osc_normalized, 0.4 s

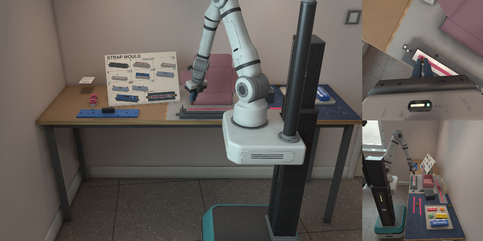R 310 -337 96, 18 -26 -95, -80 -60 1, 6. Base. Camera 316 1377 839, 3 -89 -45, -100 -3 -1

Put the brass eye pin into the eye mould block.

[0.013, -0.005, -0.110, 0.000, 0.000, 0.000, 1.00, 0.000, 0.000, 0.000]
